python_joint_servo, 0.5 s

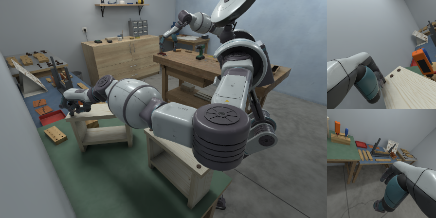R joints 135 84 -84 130 87 -75 33, 563 -338 338, 0 0 -100, 96 27 0, 70, tips 21 13 153, 30 103 155, 6 103 155. L joints 110 89 -85 117 30 -44 69, 732 542 233, 47 11 -88, -85 -20 -48, 0, tips 29 -54 100, 25 -62 154, 8 -54 93. Torso joints 421. Base. Camera 138 998 646, 28 -80 -53, -94 -33 0
right.servo_j([2.355, 1.468, -1.460, 2.277, 1.513, -1.304, 0.576])
right.gripper.move(0.070)
right.move_thumb(0.021, 0.013, 0.153)
right.move_index(0.030, 0.103, 0.155)
right.move_middle(0.006, 0.103, 0.155)
left.servo_j([1.921, 1.555, -1.491, 2.037, 0.519, -0.775, 1.199])
left.gripper.move(0.000)
left.move_thumb(0.029, -0.054, 0.100)
left.move_index(0.025, -0.062, 0.154)
left.move_middle(0.008, -0.054, 0.093)
torso.move(0.421)
base.move(0.000, 0.000, 0.000)

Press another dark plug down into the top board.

right.servo_j([2.354, 1.456, -1.462, 2.270, 1.510, -1.306, 0.581])
left.servo_j([1.889, 1.544, -1.507, 2.019, 0.473, -0.752, 1.240])
left.move_thumb(0.029, -0.055, 0.099)
left.move_index(0.026, -0.061, 0.154)
left.move_middle(0.008, -0.054, 0.092)
